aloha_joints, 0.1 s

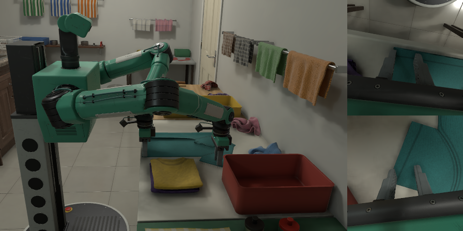R joints 108 28 -125 83 -69 66 -135, 677 -194 18, 1 1 -100, 0 100 1, 32. L joints 111 -3 -112 112 -78 62 -71, 368 -109 18, 1 0 -100, 0 100 0, 32. Torso joints 505. Base. Camera 372 -1257 610, 9 93 -34, 100 -9 3
[1.933, -0.054, -1.954, 1.958, -1.368, 1.079, -1.244, 0.29, 1.889, 0.496, -2.186, 1.444, -1.205, 1.156, -2.359, 0.29, 0.505, 0.000, 0.000, 0.000]

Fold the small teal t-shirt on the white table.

[1.930, -0.056, -1.958, 1.958, -1.373, 1.076, -1.242, 0.29, 1.885, 0.495, -2.187, 1.444, -1.208, 1.152, -2.358, 0.29, 0.505, 0.000, 0.000, 0.000]
